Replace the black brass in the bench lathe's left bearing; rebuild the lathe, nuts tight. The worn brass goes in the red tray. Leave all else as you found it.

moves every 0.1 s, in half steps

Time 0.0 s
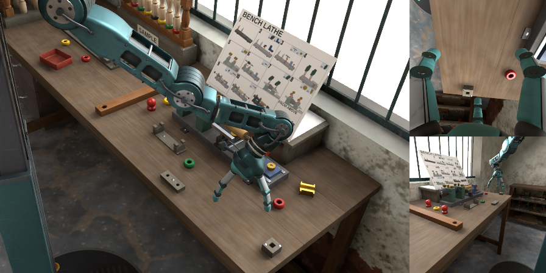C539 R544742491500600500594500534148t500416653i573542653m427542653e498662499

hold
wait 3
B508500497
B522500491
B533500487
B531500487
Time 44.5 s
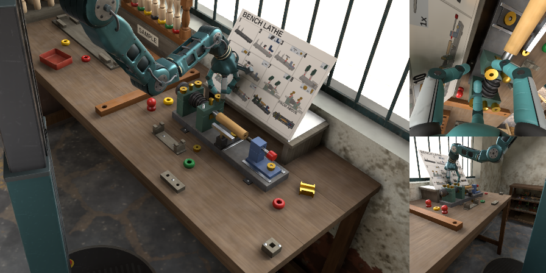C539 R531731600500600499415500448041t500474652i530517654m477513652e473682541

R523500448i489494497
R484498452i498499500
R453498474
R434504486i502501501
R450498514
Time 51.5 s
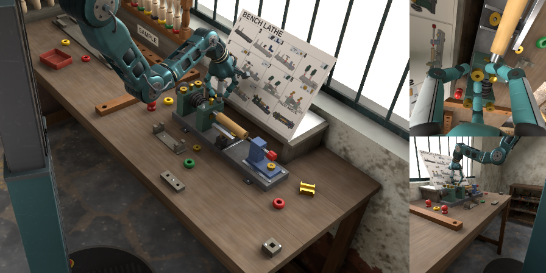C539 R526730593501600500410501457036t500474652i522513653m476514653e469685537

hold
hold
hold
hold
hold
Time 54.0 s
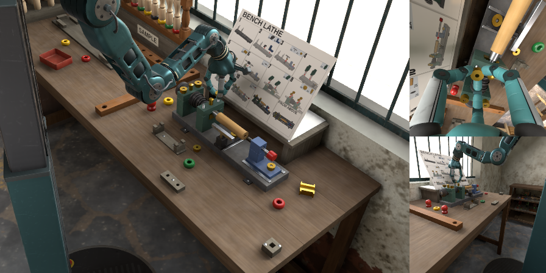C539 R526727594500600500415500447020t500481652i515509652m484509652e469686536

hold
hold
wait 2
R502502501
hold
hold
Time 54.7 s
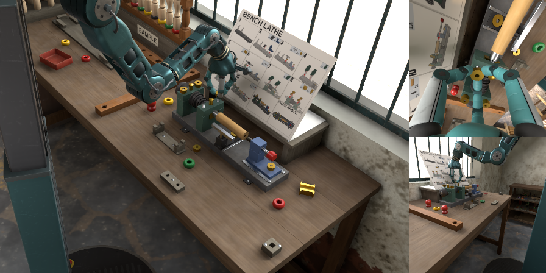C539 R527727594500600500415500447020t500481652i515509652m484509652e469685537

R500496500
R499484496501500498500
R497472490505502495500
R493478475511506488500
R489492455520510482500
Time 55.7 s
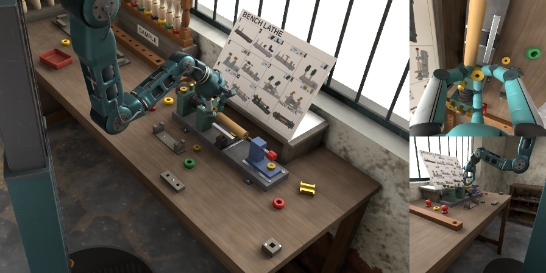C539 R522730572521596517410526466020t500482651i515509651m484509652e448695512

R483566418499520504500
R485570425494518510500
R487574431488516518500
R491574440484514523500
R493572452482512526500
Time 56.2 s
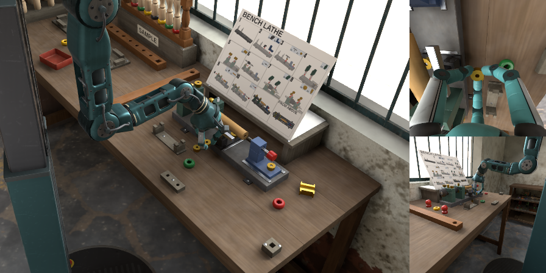C539 R517751551509599506402510480020t500482651i515509651m484509652e441696505

R495562468485510521500
R498552480489506513500
R499540488496502507500
R499530496
R498516501
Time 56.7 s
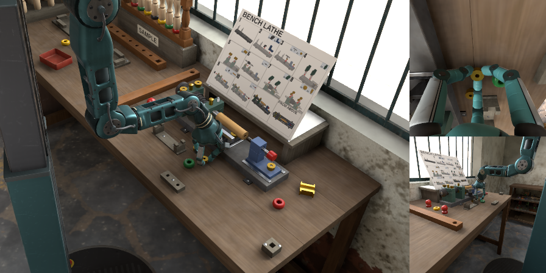C539 R516763547500600500401500484019t500482651i515509651m484509652e445696508

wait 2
Rt500518491i477487485m525486484
Rt500506497i491495496m509495496
Rt500499500i501500500m499500500
Rt500499500
R500502500t500499500i501501500m499501500
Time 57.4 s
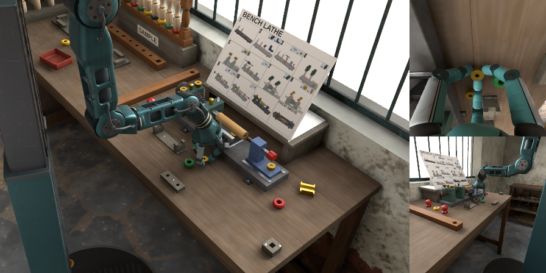C539 R516763547500600500401500484023t500480652i516509652m483510652e445696508

Rt500498500i501501500m498501500
Rt500495500i505503500m495503500
Rt500494500i506504500
Rt500496500i505503500
Rt500499500
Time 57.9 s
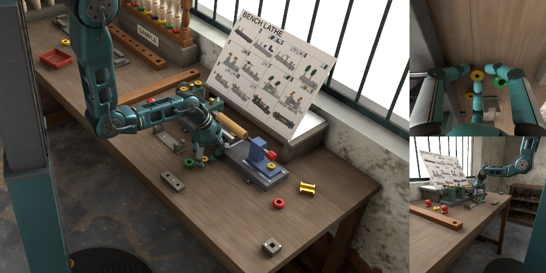C539 R516763547500600500401500484035t500473652i522513652m478513652e445696508

R500496500
R500480500
R499460504t500500501
R493440521500506500500
R485426542500510500500
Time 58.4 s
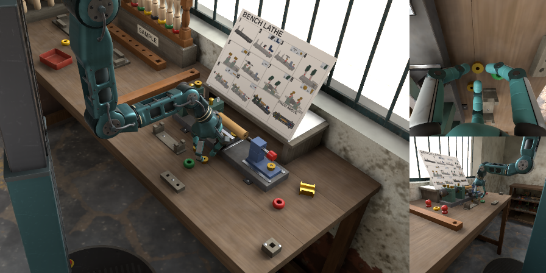C539 R516757548500600500401500484036t500474652i523513652m477513653e444696508

R479422558500514500500
R475424567498518501500
R472430578498520501500
R470438583501520502500
R466446586501522502500
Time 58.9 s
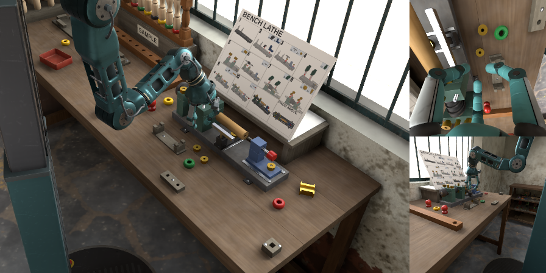C539 R509735568501600500400501502036t500474653i523513652m477513653e451695518

R467450588501522502500
R466454593500522500500
R466462593500522500500
R465476591501522502500
R468488586501522502500
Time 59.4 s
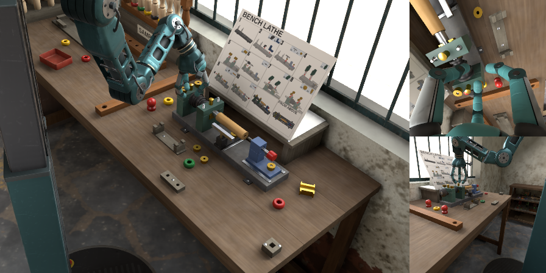C539 R501725590501600500402501521036t500474653i523513652m477513653e457688539

R475496565500516500500
R485500542500510500500
R491502521501506502500
R496502509
R499500502
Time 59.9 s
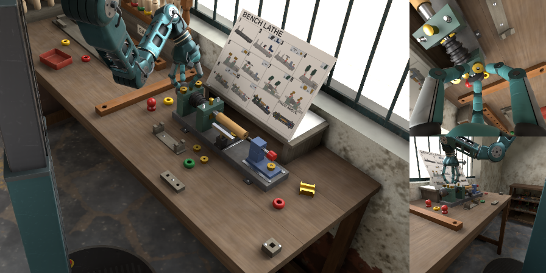C539 R495724603500600500405500532036t500474653i523513652m477513653e457683549

R500500500500500500500
R500500500
hold
hold
hold
R500514500
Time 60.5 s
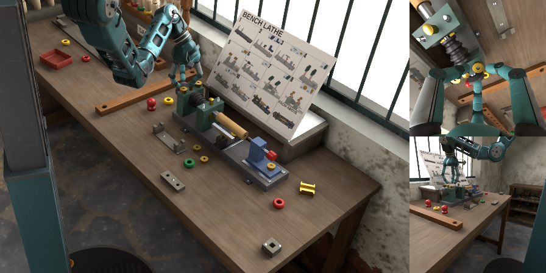C539 R495724603500600500405500532036t500474653i523513652m477513653e457683549

R498530499502500499500
R498534499
R501528496
R510516478
R513506459
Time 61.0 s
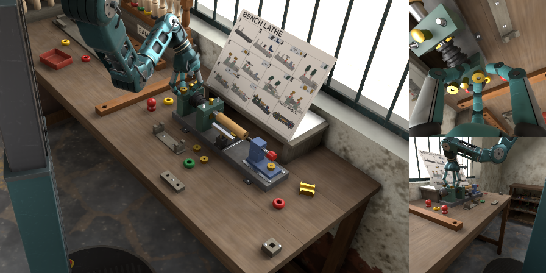C539 R496731601500600501405500532039t500474653i523513652m474515653e457685546

R488500458
R459502464m507496498
R446504492m513493497
R456500527m513492496
R486498554m504498499
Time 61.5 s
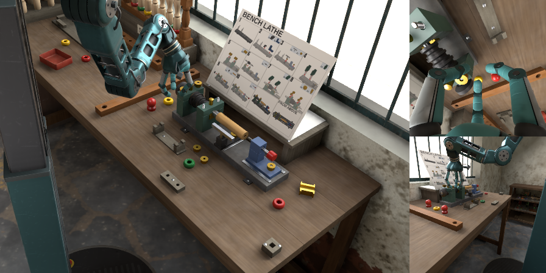C539 R487731600500600501405500532035t500474653i523513652m479512652e453687542

R520500555m499500500
R548500536
R565496525t500499500m498501501
R547502491
R517504456t500502499
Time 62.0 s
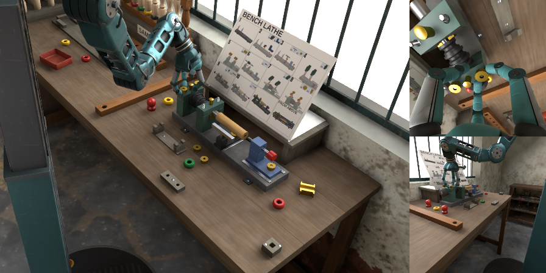C539 R497732603500600500405500532037t500473653i523513652m477513652e457684547

R478498446
R450496456
R440500488m510494497
R454500530m512493496
R489502557m504498499
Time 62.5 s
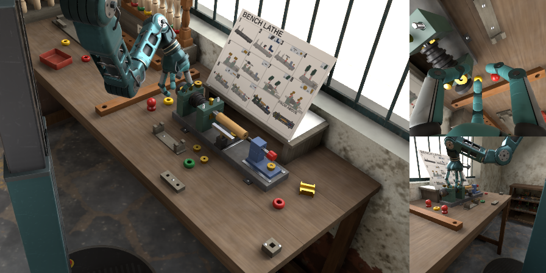C539 R487731600500600501405500532035t500474652i523513652m478513652e453687542

R522504556m501500500
R548500536m499501501
R565496525t500496502
R554500499
R522508459
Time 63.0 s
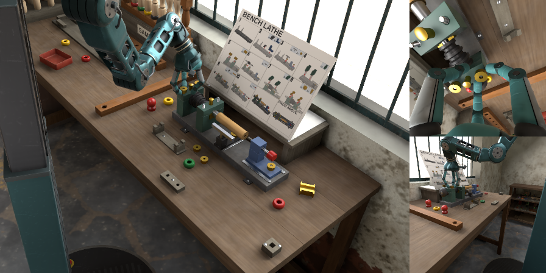C539 R498732602500600500405500532037t500473653i523513652m477513653e457684547

R480500450t500501500
R448496456
R438500486m509495497
R453500526m512493496
R489502555m504498499
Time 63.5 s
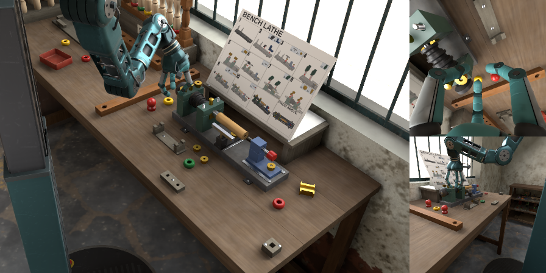C539 R487731600501600501405500532036t500474653i523513652m478513652e453687542

R523504560m501500500
R548500536m499501501
R565496525
R547502491
R519506455
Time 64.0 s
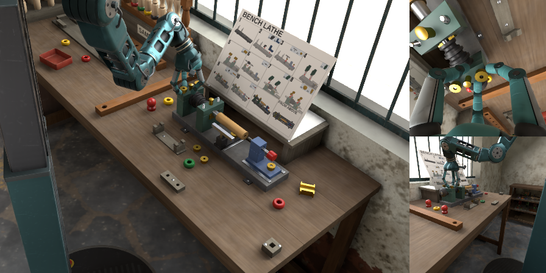C539 R498731602500600500405500532037t500473653i523513652m477513653e457684547

R479500448
R449496458
R440500488m510494497
R454500528m512493496
R487502556m504498499
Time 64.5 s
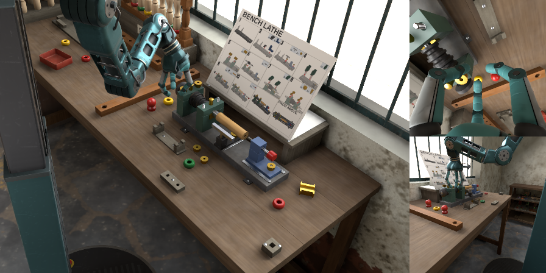C539 R487731600500600501405500532036t500474653i523513652m478513652e453687543

R521504559m500500501
R550500536m499501501
R567498525t500497501
R551502498
R520506459
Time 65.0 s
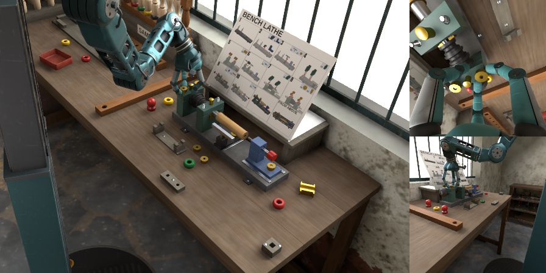C539 R498731602500600500405500532037t500473653i523513652m477513653e457684547

R479500448
R448496456m502499499
R440500486m509495497
R456500527m512493496
R489502557m504498499
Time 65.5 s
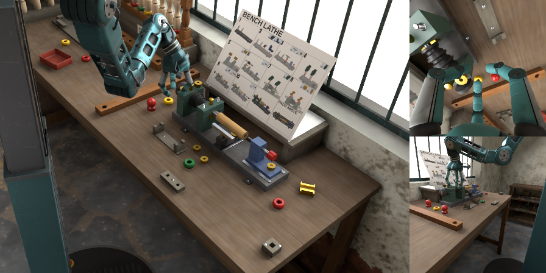C539 R487731600501600501405500532036t500473653i523513652m478513652e453687542

R521504559m501500500
R548500536m499501501
R565496525
R546502487t500505498
R516504454t500502499
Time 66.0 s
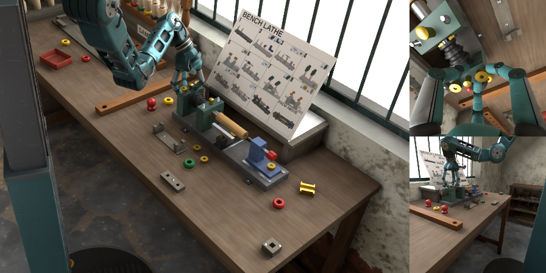C539 R497731603500600500405500532037t500473653i523513652m478513653e457684547

R479500448
R451498458
R440500488m510494497
R453500524m513493496
R473502530m504498498
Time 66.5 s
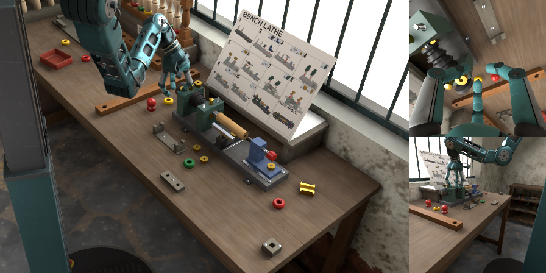C539 R487731599500600501405500532035t500474652i523513652m478512652e453687542

Rm501500500
R501500504m498501501
hold
hold
hold
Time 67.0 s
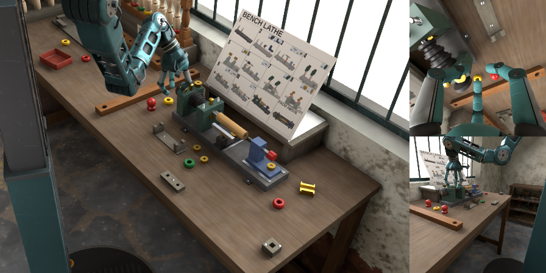C539 R486731600500600501405500532036t500474652i523513652m477513652e452687543

R513502525
R530502546
R550500536
R566498527t500497502
R551502496
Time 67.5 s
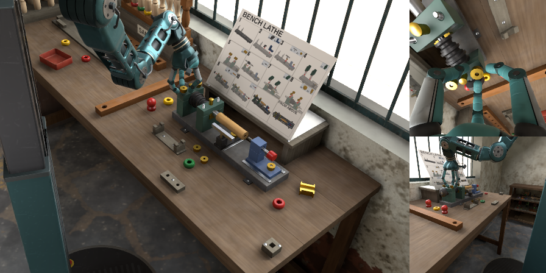C539 R496731604500600501405500533037t500473653i523513652m477513652e457683549

R519506457t500501500
R479498448
R448494456
R438500488m510494498
R454500528m513492497
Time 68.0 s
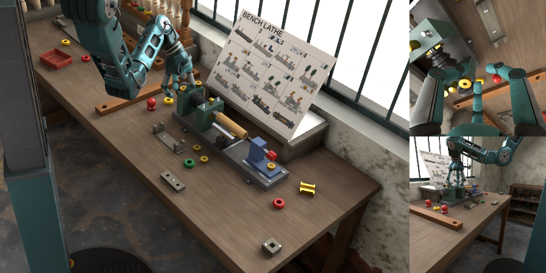C539 R488730597500600501405500532038t500474653i523513652m476514653e453688541

R487502556m504498499
R521504559
R548500536m499501500
R565496525
R550502492
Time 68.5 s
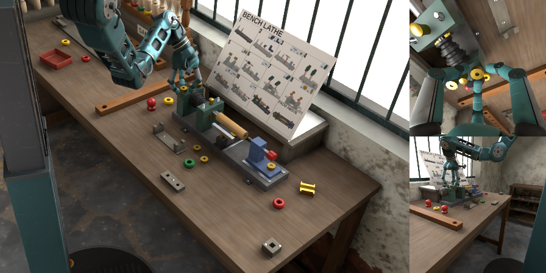C539 R495730603500600501406500533037t500472653i523513652m478513652e457683549

R519506457
R480500450
R451496458
R440500486m509495498
R453500526m512493497
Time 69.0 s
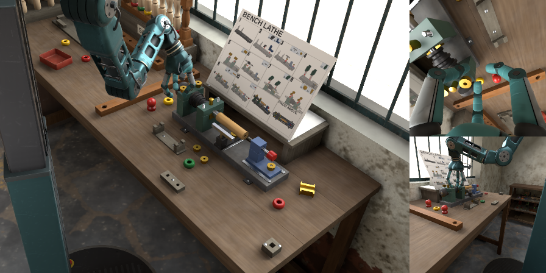C539 R488730597500600501405500532038t500473653i523513652m476514653e453688541

R487502556m504498499
R521504559
R548500536m499501500
R565496525
R547504491
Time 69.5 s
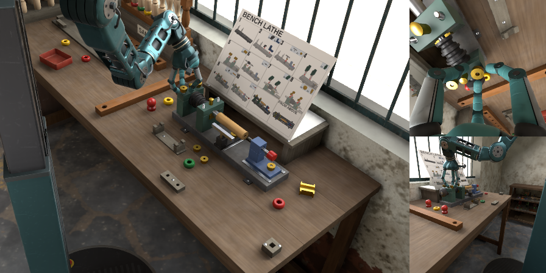C539 R495730604500600501406500533037t500472653i523513652m478513652e457683549

R519504455
R479498448
R451496458
R440500488m510494498
R454500528m513493497
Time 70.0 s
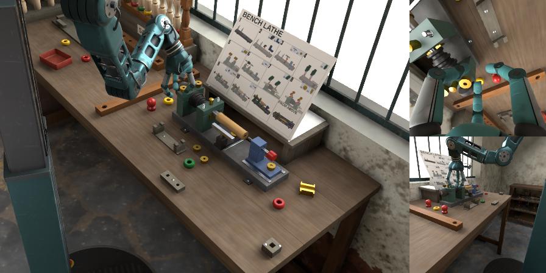C539 R488730597500600501405500532038t500473653i523513652m476514653e453688541

R487502556m505497499
R521504559m501500500
R548500536
R565496525
R546504487t500505499
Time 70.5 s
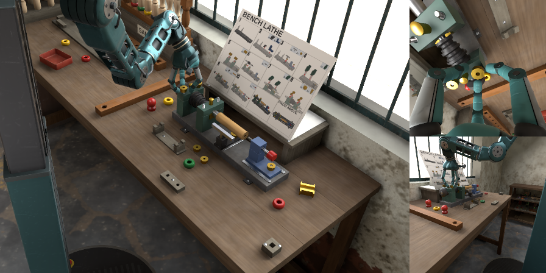C539 R497730604500600500405500532036t500473653i523513652m478513653e457683549

R516504454
R479498448
R451496458
R440500488m510494497
R454502528m513493496
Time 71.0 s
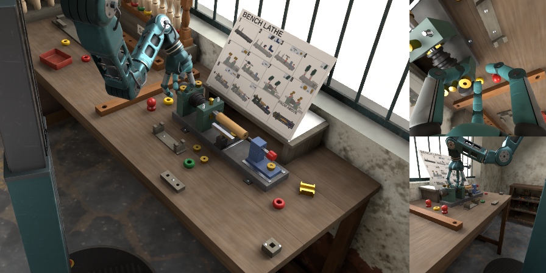C539 R488730597500600501405500532037t500474653i523513652m476514653e453688541

R489502555m504498499
R521502559m501500500
R548500536m498501501
R565496525m499501500
R546506485t500505498
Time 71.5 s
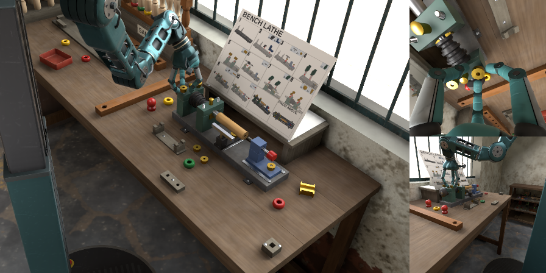C539 R497730604500600500405500532037t500473653i523513652m478513653e457683549

R516504454
R479498448
R451496458
R441500490m510494497
R456500529m512493497
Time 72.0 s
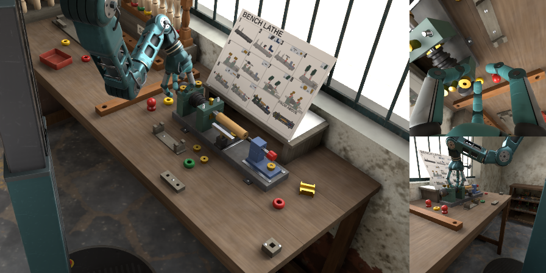C539 R488730597500600501405500532037t500474652i523513652m476514652e453688541

R489502555m503498499
R523502558
R547500534t500499501
R565496523
R553502495t500498501
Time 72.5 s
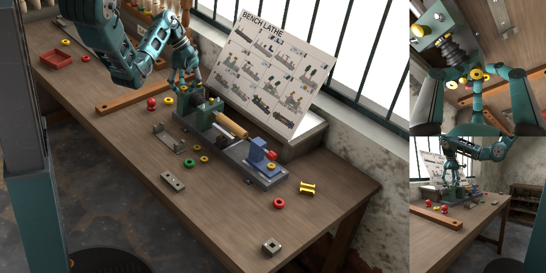C539 R496730603500600501405500533036t500473653i523513652m478513652e457683549

R522508460
R480502452t500501500m499500501
R448496456t500501500
R435498485m508495498
R448500521m513493497
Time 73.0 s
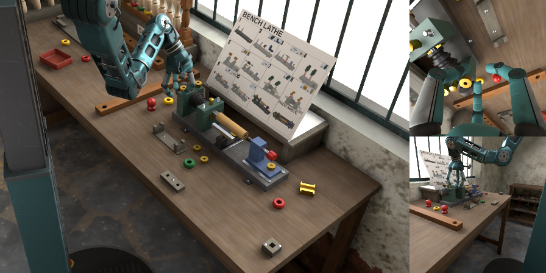C539 R488730597500600501405500532038t500474653i523513652m475514653e453688541

R473502530m505497499
Rm501500500
hold
hold
hold
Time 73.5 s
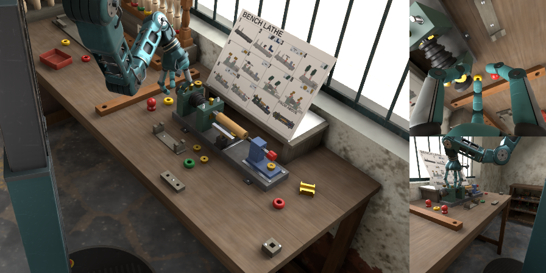C539 R487730601500600500405500532036t500474653i523513652m478513653e452686544

hold
hold
R501500502
R500500500
hold
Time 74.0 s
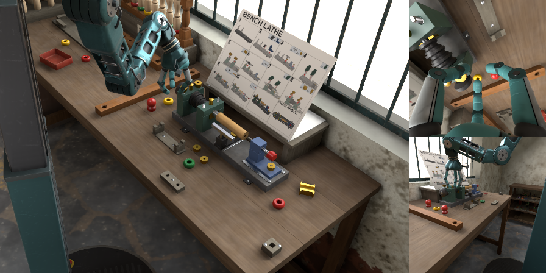C539 R487730600500600500405500532036t500474653i523513652m478513653e452686543

hold
hold
R513502525
R530502546
R549500534
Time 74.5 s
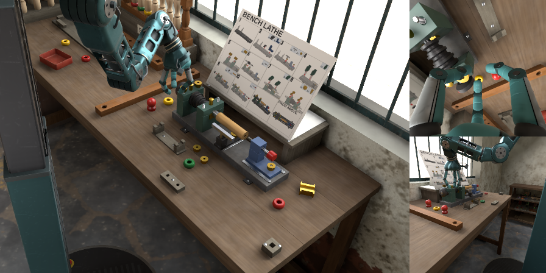C539 R488731601499600497406500534032t500480651i523513652m478513653e454684547

R568498527t500495502
R566496504t500488504
R551494483t500479507
R518498474t500472509
R474504468t500491502
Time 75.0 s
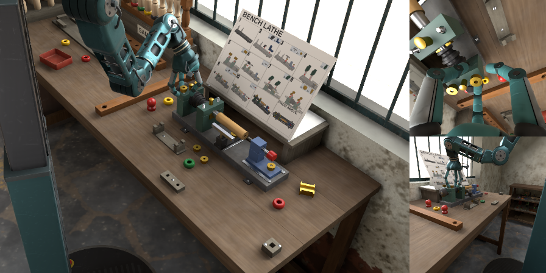C539 R495730599500600501405500532045t500470653i523513652m469518655e456686542

R451500489t500502500m511494497
R449500519t500506499m513492496
R478496548m507496498
R514500556m501500500
R533502534498504501500m498501501
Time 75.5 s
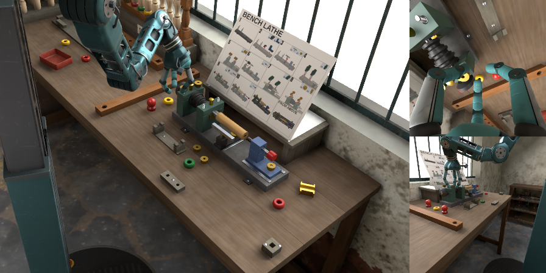C539 R489730601500600497406501534035t500473652i523513652m479512652e454684547

R540500522506504500500
R533504514504504501500
R521504500500506500500t500504499
R509498495t500501499
R504496491500502500500
